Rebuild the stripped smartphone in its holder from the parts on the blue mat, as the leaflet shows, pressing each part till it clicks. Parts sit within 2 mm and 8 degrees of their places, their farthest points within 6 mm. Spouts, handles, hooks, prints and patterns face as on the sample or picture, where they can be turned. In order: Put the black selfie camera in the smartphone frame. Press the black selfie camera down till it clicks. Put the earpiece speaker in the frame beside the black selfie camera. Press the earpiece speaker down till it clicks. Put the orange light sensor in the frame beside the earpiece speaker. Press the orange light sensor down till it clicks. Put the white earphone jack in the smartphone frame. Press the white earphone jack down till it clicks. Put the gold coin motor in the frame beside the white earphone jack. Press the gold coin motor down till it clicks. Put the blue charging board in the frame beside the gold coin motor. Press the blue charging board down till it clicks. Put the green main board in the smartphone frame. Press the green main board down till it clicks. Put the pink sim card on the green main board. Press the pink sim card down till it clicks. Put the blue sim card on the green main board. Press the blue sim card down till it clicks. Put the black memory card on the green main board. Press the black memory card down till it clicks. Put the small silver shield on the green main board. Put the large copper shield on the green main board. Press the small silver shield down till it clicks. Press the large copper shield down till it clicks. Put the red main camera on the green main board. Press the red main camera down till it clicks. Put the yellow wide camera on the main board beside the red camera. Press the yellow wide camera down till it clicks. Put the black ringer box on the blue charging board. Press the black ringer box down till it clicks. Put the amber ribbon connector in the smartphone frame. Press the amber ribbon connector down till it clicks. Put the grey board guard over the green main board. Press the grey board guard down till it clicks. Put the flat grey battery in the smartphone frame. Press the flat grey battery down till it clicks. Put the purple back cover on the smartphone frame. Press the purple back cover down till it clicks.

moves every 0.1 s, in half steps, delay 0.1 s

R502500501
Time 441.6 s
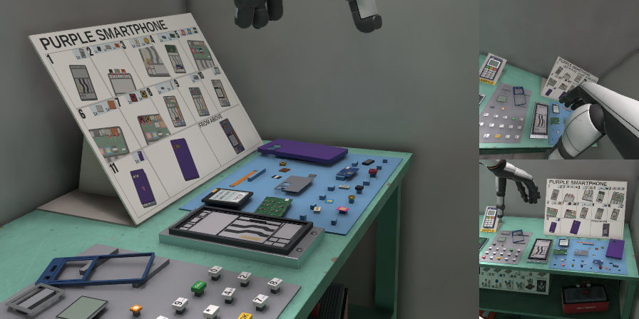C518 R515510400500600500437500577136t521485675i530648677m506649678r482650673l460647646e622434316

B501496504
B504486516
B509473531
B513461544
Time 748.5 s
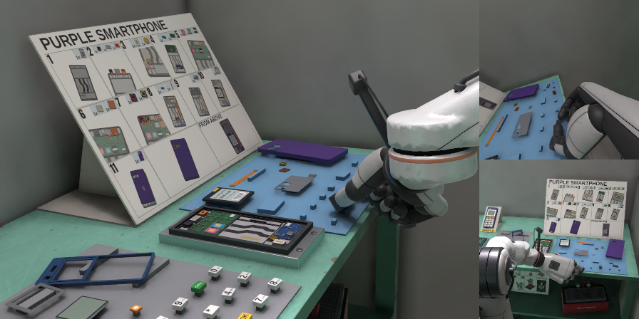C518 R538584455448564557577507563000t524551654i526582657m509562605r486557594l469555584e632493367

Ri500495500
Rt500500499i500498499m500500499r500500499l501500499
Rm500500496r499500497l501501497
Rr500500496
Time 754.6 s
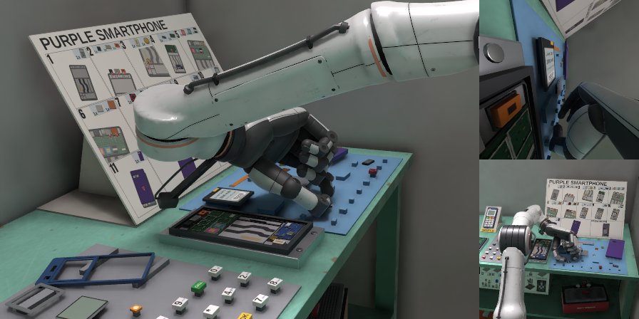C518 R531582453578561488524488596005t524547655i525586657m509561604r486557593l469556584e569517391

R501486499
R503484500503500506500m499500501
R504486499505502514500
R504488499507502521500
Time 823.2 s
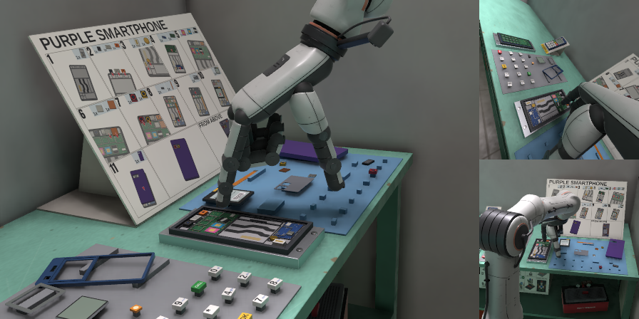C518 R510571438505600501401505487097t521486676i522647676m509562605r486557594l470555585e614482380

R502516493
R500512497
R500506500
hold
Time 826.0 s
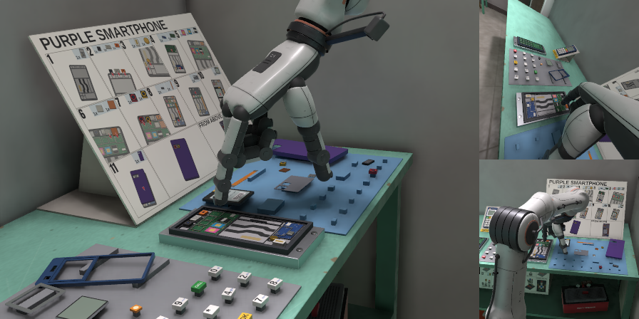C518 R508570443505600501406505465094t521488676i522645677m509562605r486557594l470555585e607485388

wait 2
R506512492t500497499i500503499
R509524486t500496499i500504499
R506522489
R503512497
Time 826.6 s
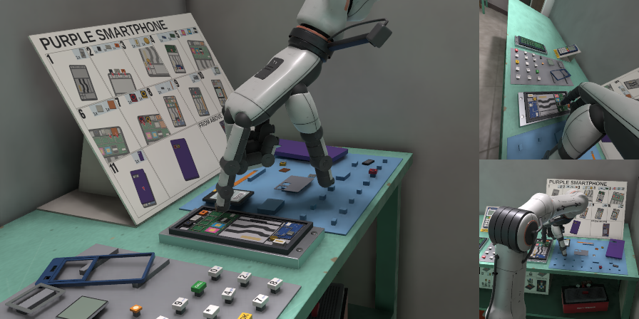C518 R509573441505600501406505465097t521486676i522647676m509562605r486557594l470555585e607485387

R501510499501500499500
R503510500503500497500
R503514500503500497500
R504522499503500494500
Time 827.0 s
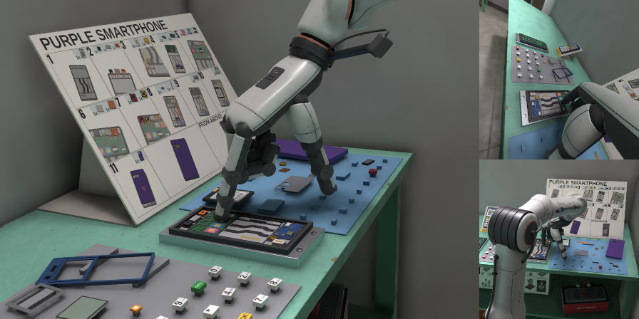C518 R509575441505600503406506465100t521484675i521650676m509562605r486557594l470555585e607485387

R504528499503500492500i500497501
R506534500504500490500
R506534500
Ri501495502
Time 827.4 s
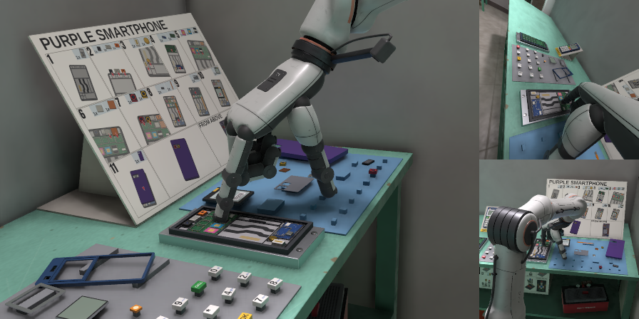C518 R509576441503600503406504465101t521484675i521651675m509562605r486557594l470555585e608484387

Ri501494502
R503530500i501493502
Ri501493502
hold
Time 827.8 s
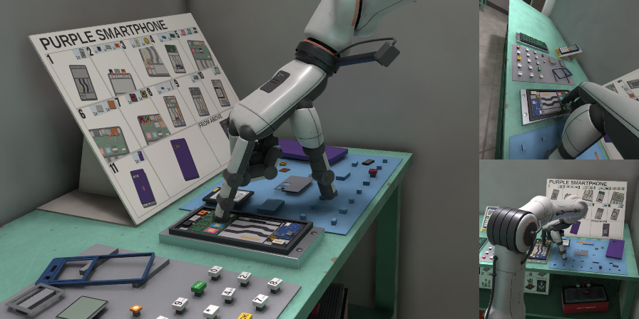C518 R509576441502600503406502465101t521484675i521651675m509562605r486557594l470555585e608484387

Ri501492503
R504526499i501491503
R503520497i501490503
R503510497i501489503
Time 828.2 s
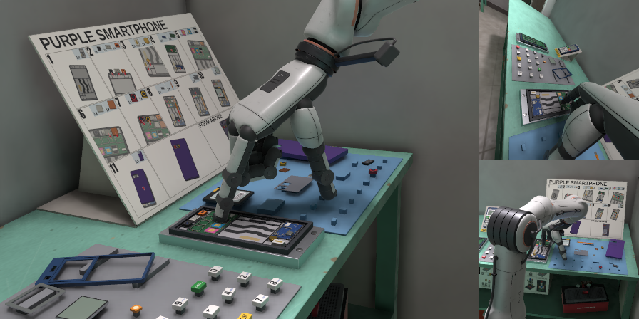C518 R509576441502600503406503465100t521484675i521650675m509562605r486557594l470555585e608484387

R506502497i501488504
R506494500505500485500t500504501i500483504
R506488503t500510502i500481503
R508486509t500511501i500483501
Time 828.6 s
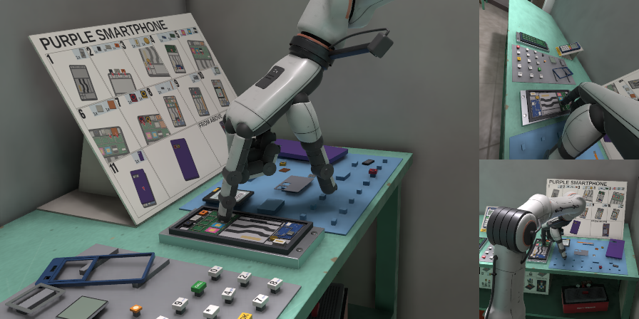C518 R509574441507600504407508465090t521489676i521638678m509562605r486557594l470555585e607485386

R511488517502502496500t500513500i500489500
R511488526500506497500t500510499i500491499
R512492530499508499500t500511500i500489500
R514496529499512501500t500512500i500488500
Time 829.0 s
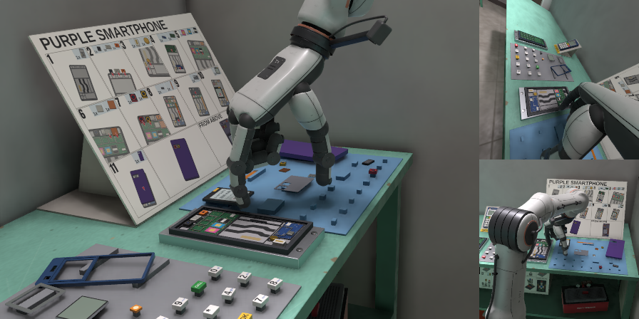C518 R512572446509600504406510469067t522504676i521622678m509562605r486557594l470555585e607485388

R512496527499514501500t500513500i500487493
R512496527500514503500t500511500i500488488
R512498527498516504500t500509498i502488480
R514498529497516503500t500509492i502490485
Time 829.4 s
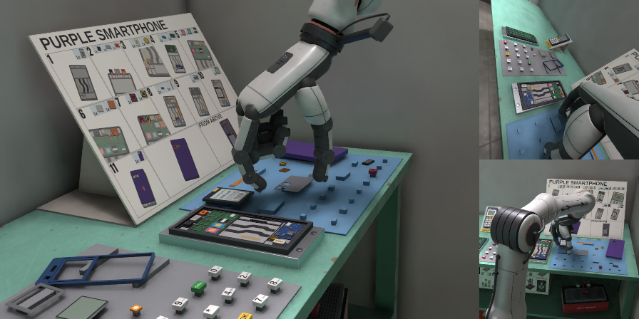C518 R514571451508600501403508478046t521517676i522606669m509562605r486557594l470555585e608485388

R515498530497516503500t500511484i502490491
R512498527497516503500t500508484i501490498
R512500527500516503500t500505489i501489500
R512500527500516503500t502507492i501495500
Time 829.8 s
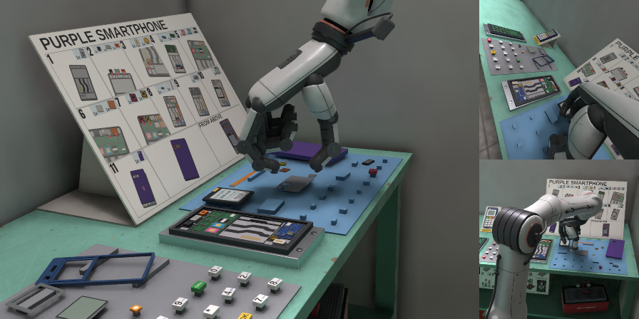C518 R516571459505600498400505492026t522530659i524592657m509562605r486557594l470555585e609485390

R514498529497516503500t502511496i501495500
R513498529497516503500t502510497i500496500
R512498527497516503500t501507499i500496500
R512500527499516501500t501507500
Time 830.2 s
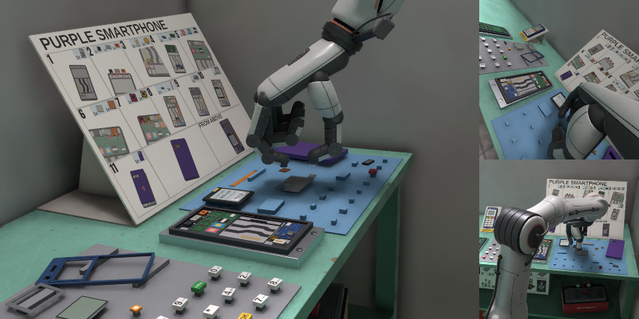C518 R519571465503600494400503504012t524541655i525587657m509562605r486557594l470555585e610485391

R514500529499514501500t500499500i501497499
R514500529497514503500t501505497i502491496m500500497r499501497l501500497
R512498527497516503500t500501500i500499500m500500501r500501500l501500500
R512498527497516503500t500502500m500500501
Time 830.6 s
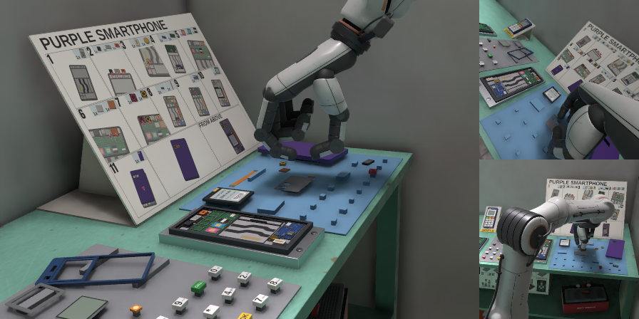C518 R521571471500600492401502516005t525545653i526581655m509562604r486557592l470556583e611485392

R514498529499516501500t500507499i500497499m500500499r500500499l500500499
R513500529497516500500t499503500i499502500m500500501r499500500l500500501
R512500527496516501500t500502501m500500501
R512500527497516503500l500500501
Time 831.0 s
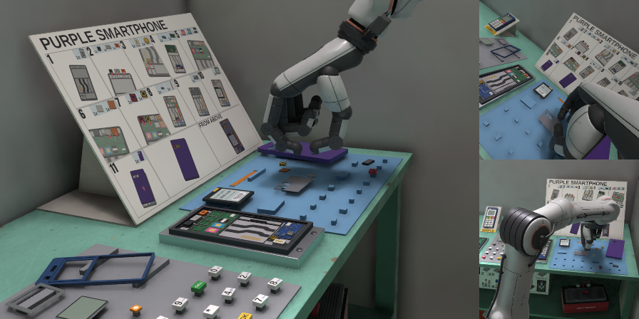C518 R523572476499599489403501526002t524549653i526583656m509561605r486557593l470555584e611486394

R512500527497516503500r500500501
R512502527497516503500
R512504527496516501500
R512506527497514500500
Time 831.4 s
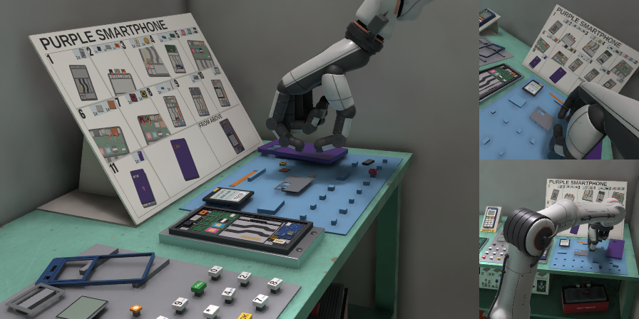C518 R526572483495599486407501538004t524548655i525585656m509562606r486557594l469556585e611486396

R511508526497514500500
R511510523499514501500
R511514520499512501500
R508518517499508501500
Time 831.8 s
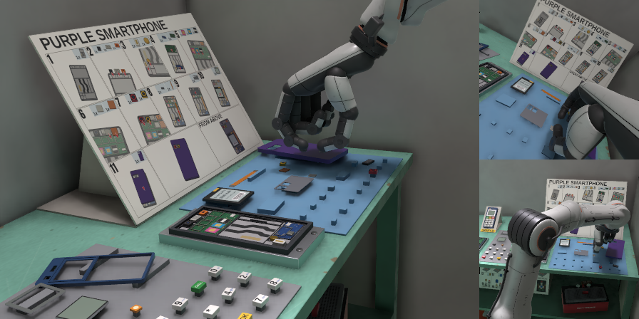C518 R528574488493599484412501547004t524548655i525585656m509562606r486557594l469556585e611487398

R505518509
R503512503500502500500
hold
hold
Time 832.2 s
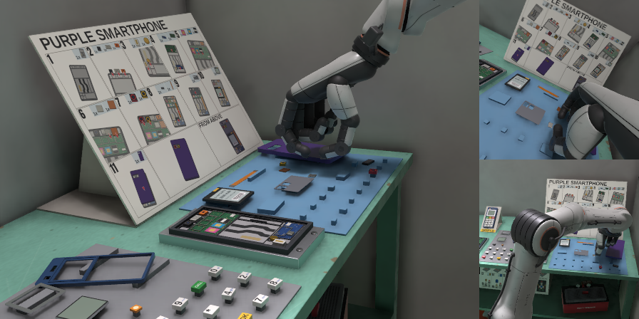C518 R529578490492598483413501550004t524548655i525585656m509562606r486557594l469556585e610488400

hold
R501498499
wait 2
R497506491
R495516486
R493524484
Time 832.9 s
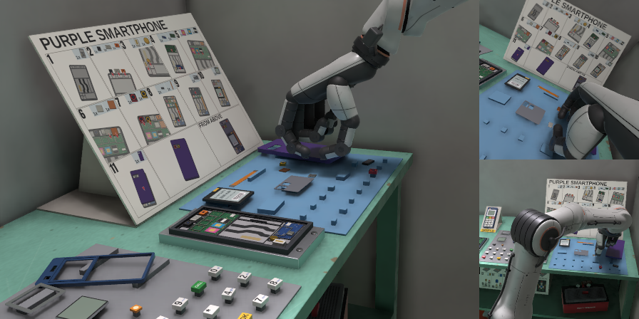C518 R528579490492598483413501550004t524548655i525585656m509562606r486557594l469556585e610488400

R495526489
R497522494
R500514497
R501510499
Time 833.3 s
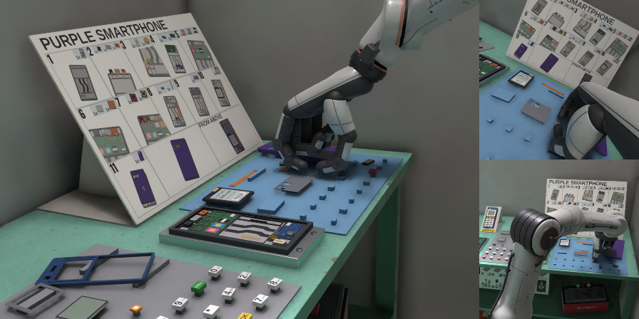C518 R527584488492598484413502550004t524548655i525585656m509562606r486557594l469556585e609488400

R501508499
hold
Ri500501500m499500500
Ri500501501
Rt499499501
hold
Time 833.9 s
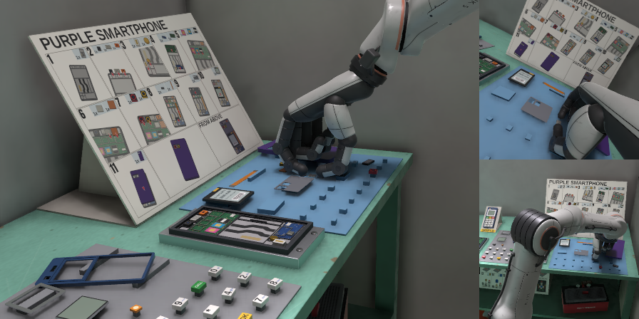C518 R527585487492598484413501550004t525548654i526585656m508562606r486557594l469556585e609488400

R501500499i500501501
R501498499t499502501i500498501
Rt500505500i501495500
Ri500495500m501500500
Rt500504500i500494500
Rt500503500i500495500
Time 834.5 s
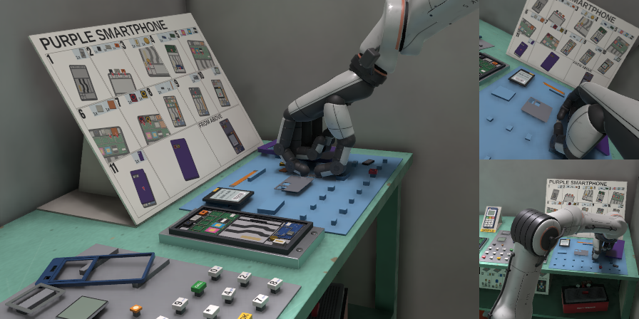C518 R527585487492598484413501550000t525552655i526581657m509562606r486557594l469556585e609488400

Rt500503500i500495500
Rt500500499i500498499m500500499r500500499
Rt500501498i500498498m500500496r500500496l501500497
Rm500499495l501501496
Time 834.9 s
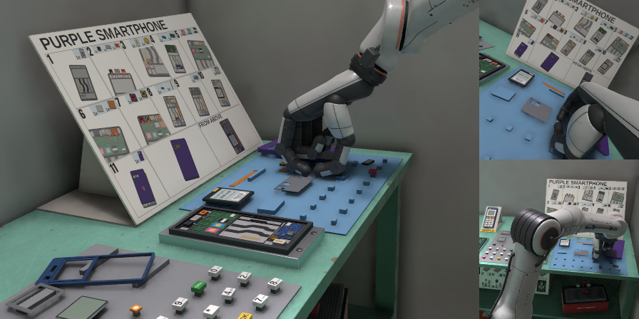C518 R527585487492598484413501550000t524552655i526579657m509562604r486557593l470556584e609488400

Rt501504499i501496499m500500495r500500496
Rm500500495r500500496l501501496
hold
Rm500501497r500501497l500501497
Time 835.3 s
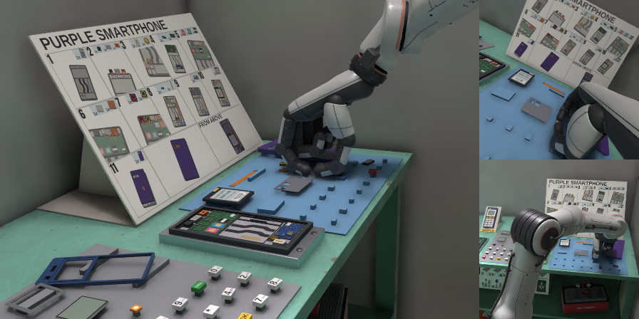C518 R527585488492598484413501550000t525552655i526579658m509562598r486557587l470557579e609488400

hold
R501496499t500504498m500501498r500502498
R501494499
R500488500
R499480499
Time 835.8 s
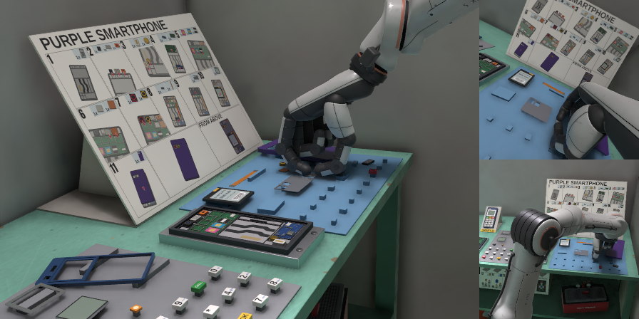C518 R527585487492598484413502550000t524552655i526579658m509563595r486559585l469558577e610488400

R492462491
R483446480
R463448455
R445462431501500501500
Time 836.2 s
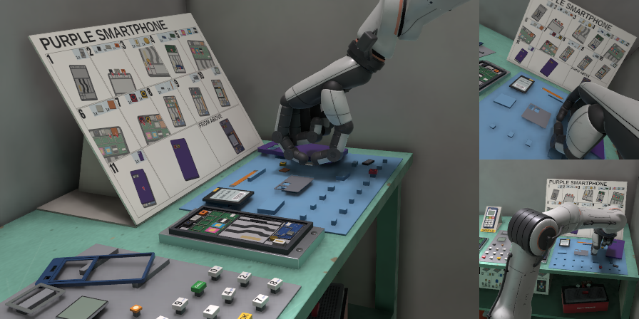C518 R524576485492598484414501550000t524552655i526579658m509563595r486559585l469558577e610486395

R437482419501502501500
R435494418
R434498414500502503500
R437498417
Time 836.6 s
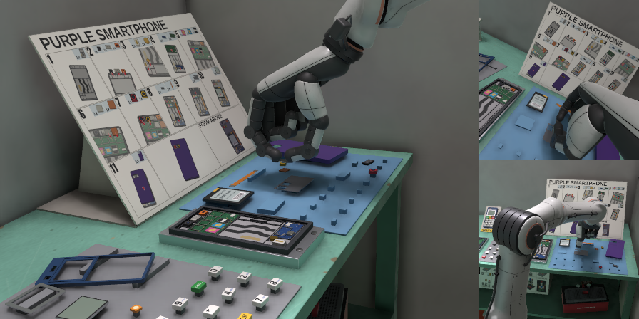C518 R512573469491598484414501551000t524552655i526579658m509563595r486559585l469558577e610484389

R435498415500502503500
R435498418500502503500
R440502419500502503500
R444506427500502503500
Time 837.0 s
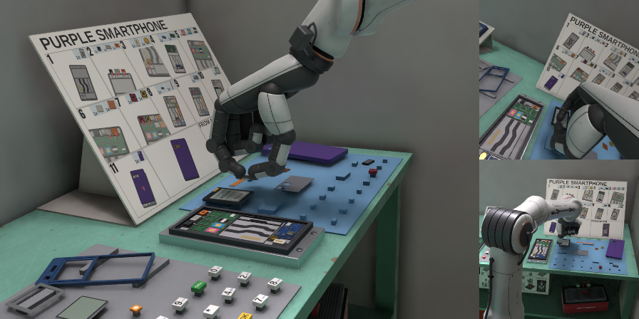C518 R497573451490598485415499553000t524552655i526579658m509563595r486559585l469558577e610483383

R455510441500502503500
R466516455
R482518473
R495516489
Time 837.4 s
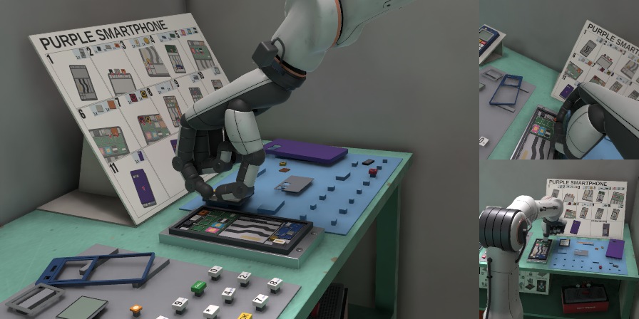C518 R486575438489598486416498554000t524552655i526579658m509563595r486559585l469558577e608484381

R500506497
hold
hold
hold
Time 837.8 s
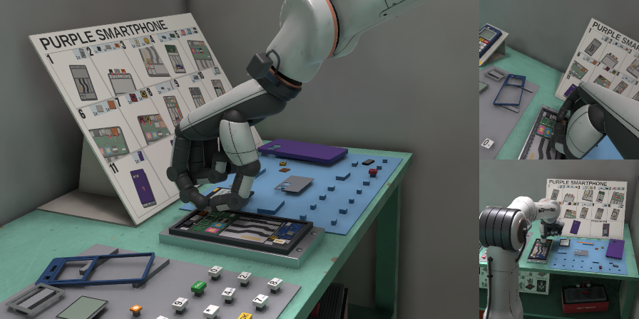C518 R485577436489598485416498554000t524552655i526579658m509563595r486559585l469558577e607484381

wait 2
R500504500
R499510501
R499514501
R501512501
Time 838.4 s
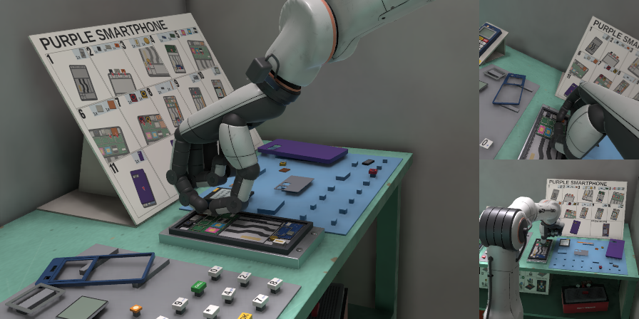C518 R485579437489598485416498554000t524552655i526579658m509563595r486559585l469558577e606484381

R503506500
hold
hold
Rt500503499i500497498
Rt500501500i500499500
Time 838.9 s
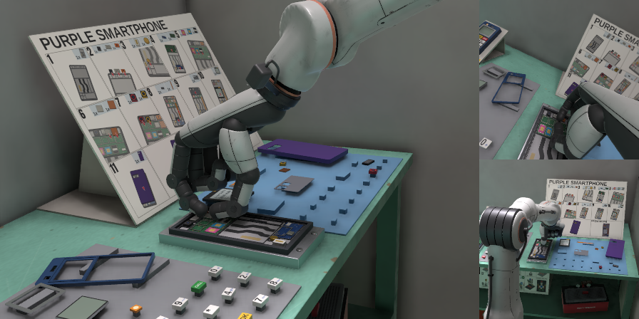C518 R485580437488598485416498554000t524552655i526579658m509563595r486559585l469558577e606484382

Rt500499500i500501500
Rt500499500
Rt500498500i500503500
Rt500497500i500504500
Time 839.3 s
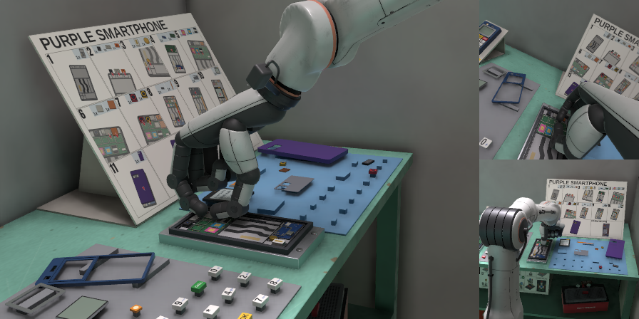C518 R485580437488598485416498554000t524552655i526579657m509563595r486559585l469558577e606484382

Rt500495500i499505500
Rt500495500i499505501
Rt500498500
hold
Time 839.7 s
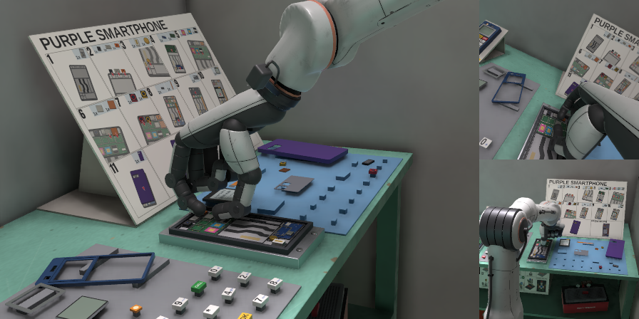C518 R485581437488598485416498554004t524547655i526583657m509563595r486559585l469558577e606484382

Rt500502500
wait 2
R501492499
R503484497
R510464493503500497500i500501500m500500502r500499502l500499502
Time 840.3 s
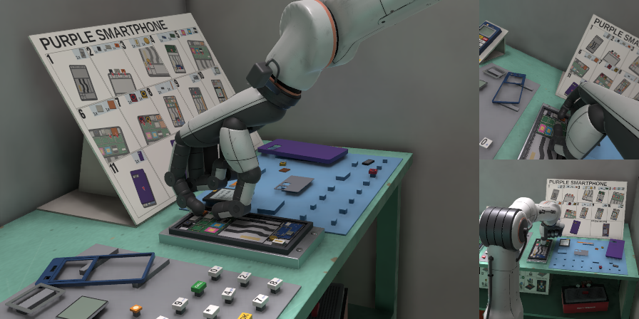C518 R485579437488598485416498554004t524549655i525585658m509563595r486559585l469558577e606484381

R523448486507500490500i500499499m500499506r500500503
R544452474512500486500t500501500m499499507r500500503l500500502
R562470466513500482500m499500503r500500503l500500502
R559486466512500483500m500500503r500500503l500500502
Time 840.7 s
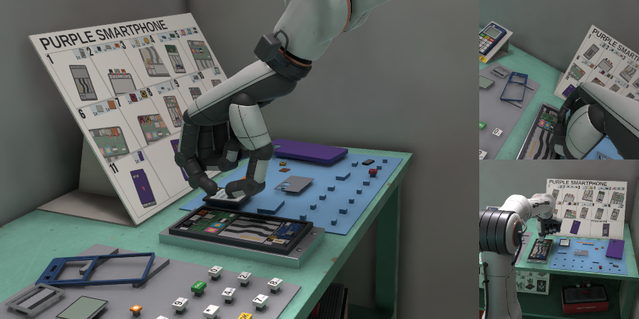C518 R492571433495600491416501554003t524549655i525585657m509562601r486558588l469557579e612482377

R549492473509500486500m500500503r500500503l500500502
R533498482504498490500m500500503r500500503l501500502
R521500491502498493500m500500503l501500502
Rr500499502
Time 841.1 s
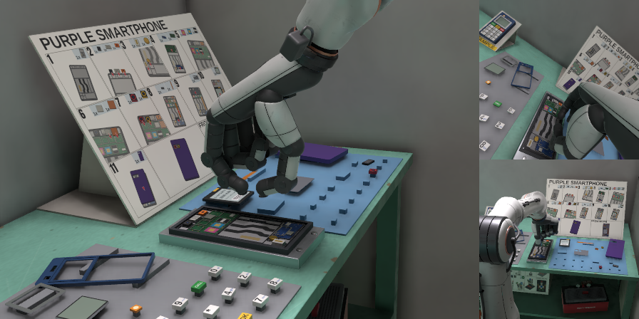C518 R502570428504600498416505554002t524549655i525585657m509561604r486558592l469557582e621481372

R504498499l500499501
Rl500499501
hold
R500500500l501499501
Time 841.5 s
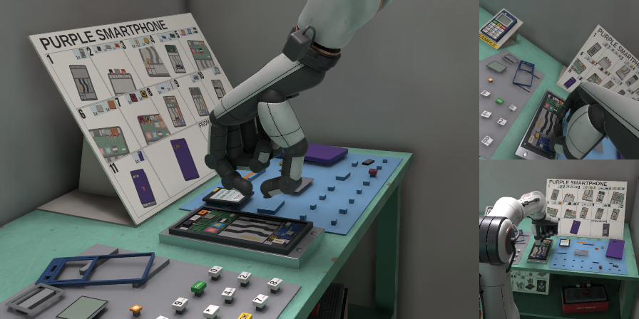C518 R503569428505600497416505554002t524549655i525585657m509561606r486557593l469556584e621481372

hold
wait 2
Rt500494499i499505499
Rt500489500i499510499
Rt499484501i498515499
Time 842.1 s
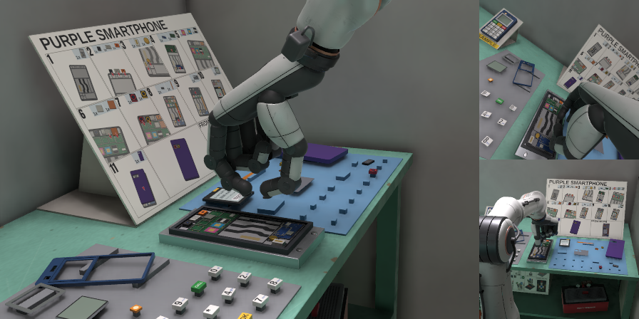C518 R502570428505600497416505554004t524549655i525586657m509561606r486557593l470555585e621481372

Rt496483508i497516508
Rt496485515i497517519
Rt498486518i498512519
Rt502483514i499515512
